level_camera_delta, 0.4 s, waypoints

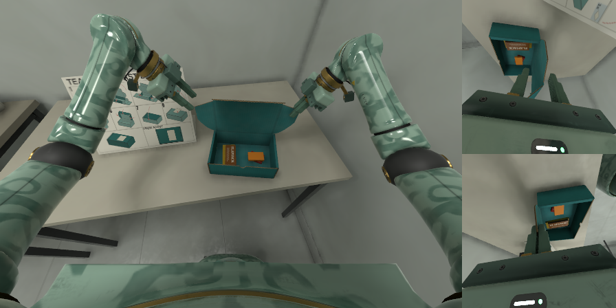R 217 354 428, -43 90 7, -2 6 -100, 2. L -128 300 423, 53 83 16, 7 -24 97, 40. Base. Head 0 54. Camera 550, 0 81 58, 100 0 0

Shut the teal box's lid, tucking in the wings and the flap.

R500500500500500500498 L504522513476491512500
